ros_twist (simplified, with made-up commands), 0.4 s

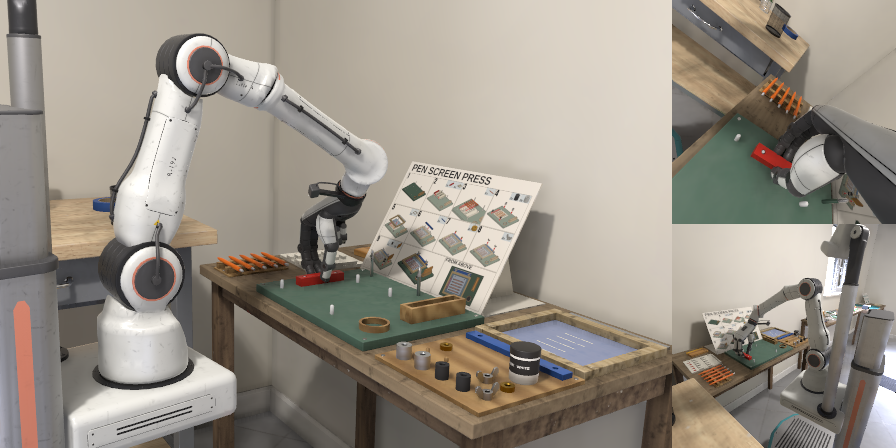R 527 89 37, 0 0 -100, 14 99 0, 20, tips 22 45 176, 34 86 178, 9 87 178, -14 61 79, -31 59 72. Base. Camera -464 -1100 455, 64 74 -20, 76 -65 3

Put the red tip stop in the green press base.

twist: {linear: {x: 0.000, y: 0.000, z: 0.000}, angular: {x: 0.00, y: 0.00, z: 0.00}}
gripper: {position: 0.031}
thumb: {thumb_x: 0.000, thumb_y: -0.026, thumb_z: 0.003}
index: {index_x: 0.000, index_y: 0.022, index_z: 0.002}
middle: {middle_x: 0.000, middle_y: 0.022, middle_z: 0.003}
ring: {ring_x: 0.000, ring_y: -0.003, ring_z: 0.006}
little: {little_x: -0.003, little_y: -0.002, little_z: 0.003}
cmd_vel: {linear: {x: 0.000, y: 0.000}, angular: {z: 0.000}}
